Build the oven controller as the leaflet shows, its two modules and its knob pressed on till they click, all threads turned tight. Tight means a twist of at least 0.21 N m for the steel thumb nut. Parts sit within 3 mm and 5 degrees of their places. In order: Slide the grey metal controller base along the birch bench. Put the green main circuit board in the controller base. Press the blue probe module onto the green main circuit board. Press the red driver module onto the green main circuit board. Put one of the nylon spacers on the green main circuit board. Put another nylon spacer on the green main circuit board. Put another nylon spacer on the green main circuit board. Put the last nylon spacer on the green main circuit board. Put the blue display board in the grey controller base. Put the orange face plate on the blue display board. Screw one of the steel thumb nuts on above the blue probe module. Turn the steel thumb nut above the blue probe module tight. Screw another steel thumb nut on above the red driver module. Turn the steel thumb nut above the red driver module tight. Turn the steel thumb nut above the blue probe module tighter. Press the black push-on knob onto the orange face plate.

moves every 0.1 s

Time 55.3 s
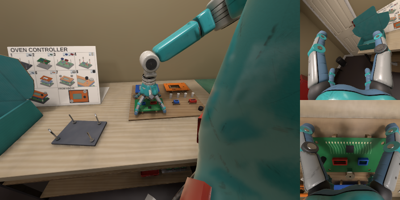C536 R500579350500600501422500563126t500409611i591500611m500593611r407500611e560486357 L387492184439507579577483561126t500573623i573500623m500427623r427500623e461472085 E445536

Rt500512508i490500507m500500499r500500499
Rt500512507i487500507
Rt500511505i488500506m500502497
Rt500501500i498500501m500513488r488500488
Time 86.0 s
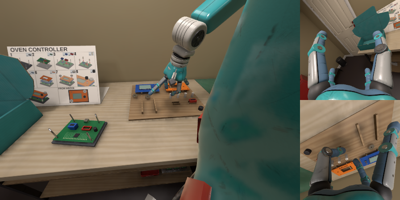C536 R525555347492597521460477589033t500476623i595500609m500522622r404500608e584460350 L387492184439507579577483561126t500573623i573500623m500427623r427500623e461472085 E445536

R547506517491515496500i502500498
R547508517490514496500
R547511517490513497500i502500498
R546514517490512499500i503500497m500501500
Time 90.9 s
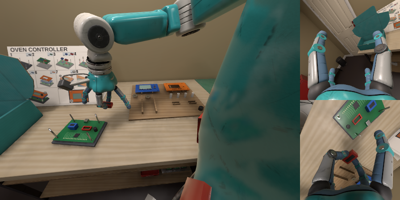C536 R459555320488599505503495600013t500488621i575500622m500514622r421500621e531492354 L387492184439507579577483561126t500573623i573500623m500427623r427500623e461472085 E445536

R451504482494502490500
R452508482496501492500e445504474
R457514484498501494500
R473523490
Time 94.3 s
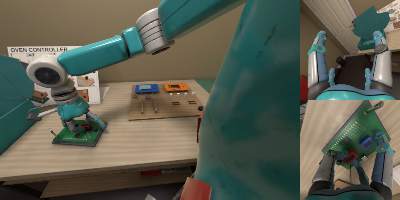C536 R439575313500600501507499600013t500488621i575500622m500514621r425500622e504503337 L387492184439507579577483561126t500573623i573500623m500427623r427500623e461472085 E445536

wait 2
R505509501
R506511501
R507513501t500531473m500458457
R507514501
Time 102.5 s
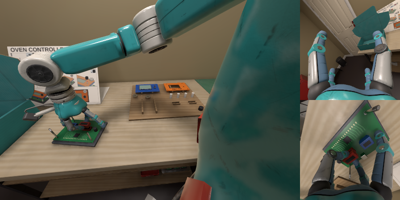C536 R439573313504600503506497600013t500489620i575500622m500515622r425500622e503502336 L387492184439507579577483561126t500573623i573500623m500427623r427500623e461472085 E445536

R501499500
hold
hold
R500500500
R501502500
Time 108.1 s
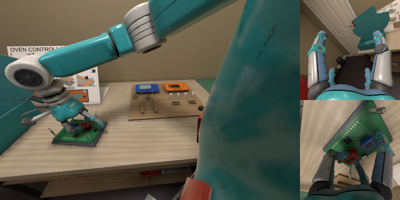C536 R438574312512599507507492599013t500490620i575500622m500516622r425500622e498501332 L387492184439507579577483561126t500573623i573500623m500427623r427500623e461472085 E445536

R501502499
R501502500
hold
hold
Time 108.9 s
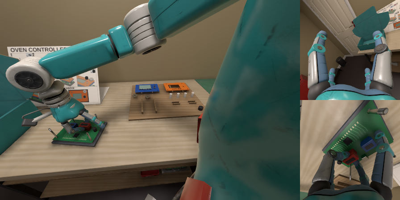C536 R438575313511599508507491599013t500490619i575500622m500516622r425500622e497501332 L387492184439507579577483561126t500573623i573500623m500427623r427500623e461472085 E445536

hold
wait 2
R501504500t500515490m500471482
R501502500t500500499m500499500
R502501500t500499500m500501500
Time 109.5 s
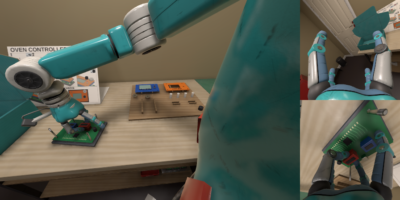C536 R438575312511599508507492599016t500489619i575500622m500518623r425500622e497501332 L387492184439507579577483561126t500573623i573500623m500427623r427500623e461472085 E445536

R502500500t500498500m500502500
Rt500497500m500502499
R501498500t500496501i501500499m500503500r499500499
R500496500499500501500t500496501m500502500
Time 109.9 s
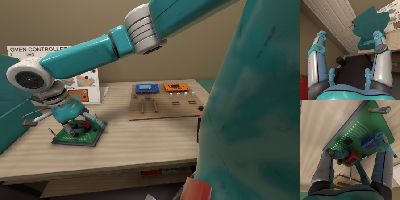C536 R439575312512599507507492599022t500486620i575500621m500521623r425500622e498502332 L387492184439507579577483561126t500573623i573500623m500427623r427500623e461472085 E445536

R500493500499500502500t500496501i507500497m500502500r493500497
R501490501498500503500t500495502i512500494r487500493
R502488501497500505500t500495502i515500491m500501500r488500493
R502489502496500507500t500495502i513500491m500501500r487500491
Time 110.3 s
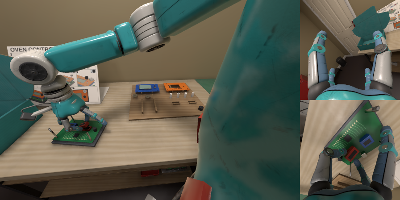C536 R439571313506600504507496600029t500480622i588500615m500522623r413500615e501500335 L387492184439507579577483561126t500573623i573500623m500427623r427500623e461472085 E445536

R502491501496500507500i510500493r490500493
R502494500497500504500t500498501
Rr497500497
R500499500i501500499
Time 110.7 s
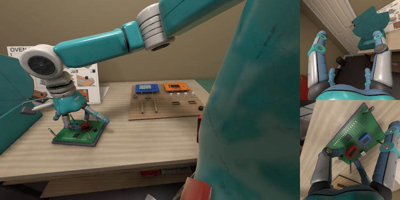C536 R439569313500600500507500600032t500477623i596500609m500523623r404500609e505500338 L387492184439507579577483561126t500573623i573500623m500427623r427500623e461472085 E445536

Rr499500499
Rr497500497
Rr497500497
R500499500i502500498r497500497
R499501500500500497500
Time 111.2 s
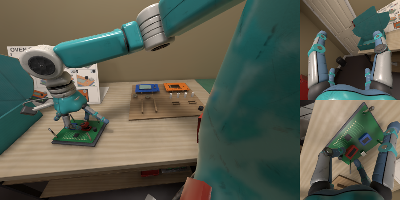C536 R439569313501600500507500600032t500477623i595500610m500523623r406500611e505500338 L387492184439507579577483561126t500573623i573500623m500427623r427500623e461472085 E445536

R498502500500500494500
R497502500500500492500
R497503500500500491500
R497503500500500492500
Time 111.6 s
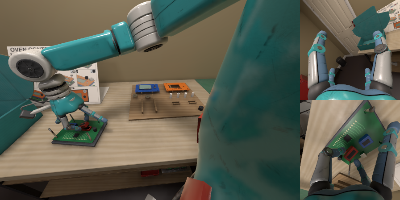C536 R438571313513599500507499600032t500477623i595500610m500523623r406500611e499500334 L387492184439507579577483561126t500573623i573500623m500427623r427500623e461472085 E445536

R497503500500500492500
R497503500500500492500
R498502500499500493500
R499500500500500495500
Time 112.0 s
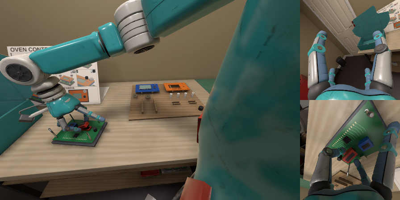C536 R437573313524597499507499600032t500477623i595500610m500523623r406500611e493500328 L387492184439507579577483561126t500573623i573500623m500427623r427500623e461472085 E445536

hold
hold
hold
Rt500505500m500496500r497500498
hold
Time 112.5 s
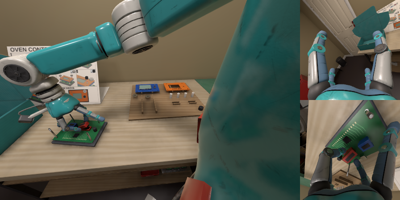C536 R437573313525597500507499600028t500480623i595500610m500521623r405500610e492500326 L387492184439507579577483561126t500573623i573500623m500427623r427500623e461472085 E445536

Rt500505500
Rt500505500m500496500
Rt500505500m500496500
Rt500505500m500496500
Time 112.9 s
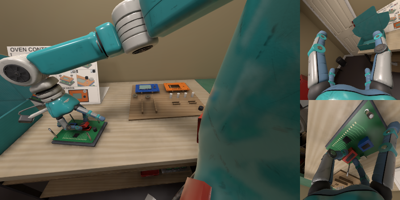C536 R437573313525597500507499600019t500485623i595500610m500517623r404500609e492500326 L387492184439507579577483561126t500573623i573500623m500427623r427500623e461472085 E445536

Rm500496500
Rt500507496i501500499m500490495r501500501
Rt500520486i499500501m500471480r504500504
Rt500531474i497500503m500459461r505500504
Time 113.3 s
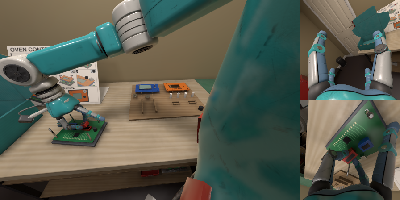C536 R437573313525597500507499600014t500488622i594500611m500515622r406500610e492500326 L387492184439507579577483561126t500573623i573500623m500427623r427500623e461472085 E445536

Rt500532471i495500504m500458456r505500504
Rt500531472i494500505r505500504
R500499500t500530473i495500504r505500504
Rt500530474i495500503r506500504
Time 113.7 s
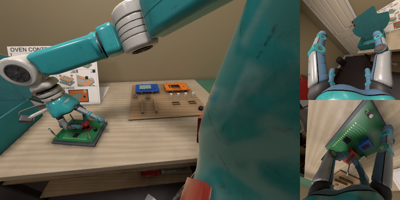C536 R437573313525597500507499600013t500489621i589500615m500515622r411500614e492500326 L387492184439507579577483561126t500573623i573500623m500427623r427500623e461472085 E445536

Rr506500504
R501498500
R501497500i495500503r505500503
R500495500
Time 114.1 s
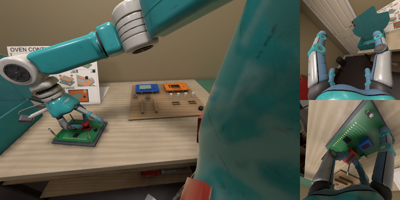C536 R437572313525597500507499600013t500489621i583500618m500515622r418500619e492500327 L387492184439507579577483561126t500573623i573500623m500427623r427500623e461472085 E445536

R500494500i494500503m500457456
R501495500500500504500r503500501
R503496499500500510500e516498519
R505497500500500514500i497500501r502500501
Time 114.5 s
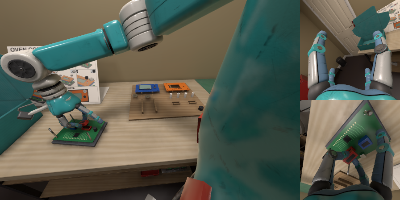C536 R437571313515599500507499600013t500489621i578500621m500515622r421500620e495499331 L387492184439507579577483561126t500573623i573500623m500427623r427500623e461472085 E445536

R505498500501500515500m500457455r504500502
R504498499501500516500
R504498499501500515500
R504498499500500515500
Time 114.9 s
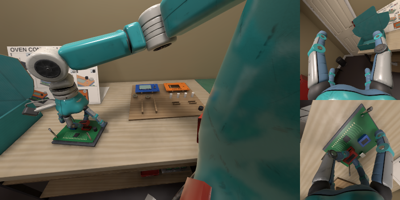C536 R438570313492600502507499600013t500489621i576500621m500515622r425500622e506500339 L387492184439507579577483561126t500573623i573500623m500427623r427500623e461472085 E445536

R504498499500499515500
R503498500500500512500
R502498500500500506500
hold
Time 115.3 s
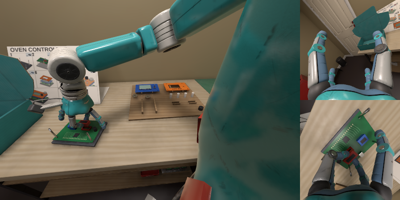C536 R439570313479598501507500600013t500489621i576500621m500515622r425500622e514502343 L387492184439507579577483561126t500573623i573500623m500427623r427500623e461472085 E445536

hold
Rt500529475
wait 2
R500501499502501499500
R499503499504501499500
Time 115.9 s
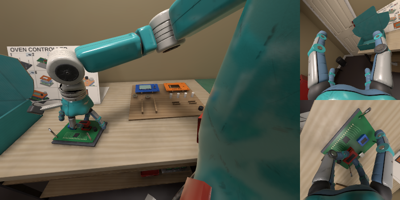C536 R439570313479598502507499600013t500489621i576500621m500515622r425500622e513502343 L387492184439507579577483561126t500573623i573500623m500427623r427500623e461472085 E445536

R499504499505501498500
R500504499505501498500
R500502499503501499500
hold
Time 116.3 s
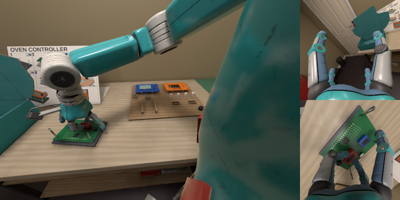C536 R439573313482598509509493599013t500489621i576500621m500515622r425500622e511503341 L387492184439507579577483561126t500573623i573500623m500427623r427500623e461472085 E445536

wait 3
R501500500
R501502500t500529476m500457454
R500503500
R500503500
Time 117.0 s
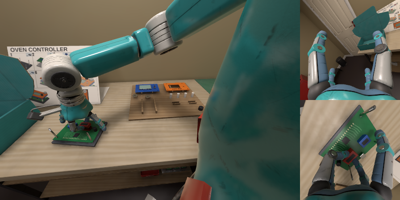C536 R439573313481598509509493599013t500489621i576500621m500515622r425500622e511503341 L387492184439507579577483561126t500573623i573500623m500427623r427500623e461472085 E445536

R500505500
R500506500
R501507500
R501508500
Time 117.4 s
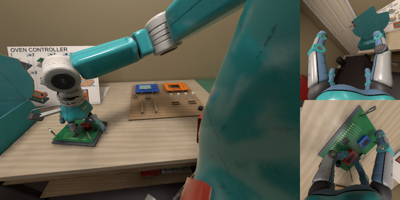C536 R438574313481598509509492599013t500489621i576500621m500515622r425500622e510504341 L387492184439507579577483561126t500573623i573500623m500427623r427500623e461472085 E445536

hold
R501507500
hold
hold
R502507500
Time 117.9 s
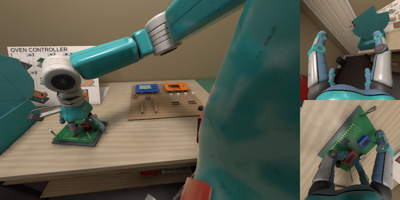C536 R438574313481598509509492599013t500489621i576500621m500515621r425500622e510504341 L387492184439507579577483561126t500573623i573500623m500427623r427500623e461472085 E445536

R503507500
hold
R503507500
hold
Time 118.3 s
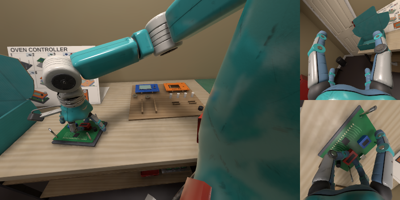C536 R438574313481598509509492599013t500489621i576500621m500515621r425500622e511504341 L387492184439507579577483561126t500573623i573500623m500427623r427500623e461472085 E445536

hold
R504507500500500502500
R506507500500500505500e510503504
R506507500500500506500
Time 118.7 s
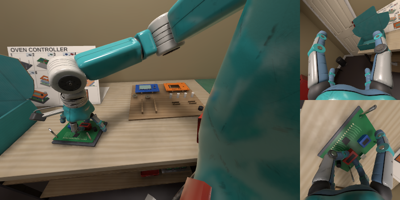C536 R439574313475596510509492599013t500489621i576500621m500515621r425500622e513504342 L387492184439507579577483561126t500573623i573500623m500427623r427500623e461472085 E445536

R505508500500500506500
R505508500
R505507500
hold
hold
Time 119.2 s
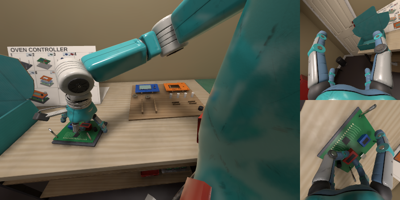C536 R440574313470595510509492599013t500489621i576500621m500515621r425500622e516505343 L387492184439507579577483561126t500573623i573500623m500427623r427500623e461472085 E445536

hold
R504508500
R504510500
R504512500
R504513500t500531473m500458458
hold
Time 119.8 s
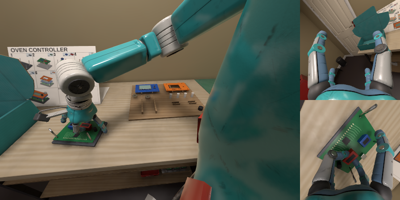C536 R439575313470595510509492599013t500489621i576500621m500515621r425500622e516505343 L387492184439507579577483561126t500573623i573500623m500427623r427500623e461472085 E445536

hold
R503511501499501497500
R502511501499501495500
R502512501499500495500
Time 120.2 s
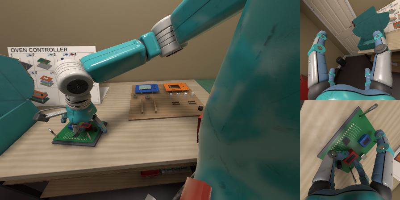C536 R439575313472596510509492599013t500489621i576500621m500515621r425500622e515505342 L387492184439507579577483561126t500573623i573500623m500427623r427500623e461472085 E445536

R501511501499500495500
hold
hold
hold
R502506501
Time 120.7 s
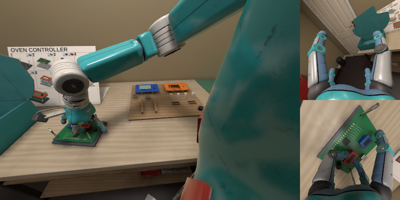C536 R439575313475596509509493599013t500490621i576500621m500516621r425500622e513505342 L387492184439507579577483561126t500573623i573500623m500427623r427500623e461472085 E445536

R501503500
R501501500
R500498500
R499497500
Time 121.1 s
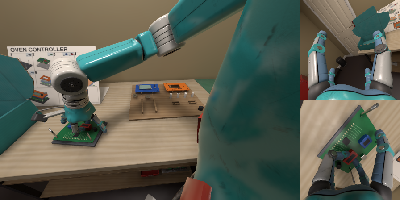C536 R439575313476597509509493599013t500490621i576500621m500516622r425500622e513505342 L387492184439507579577483561126t500573623i573500623m500427623r427500623e461472085 E445536

R499496500
hold
hold
R500498500
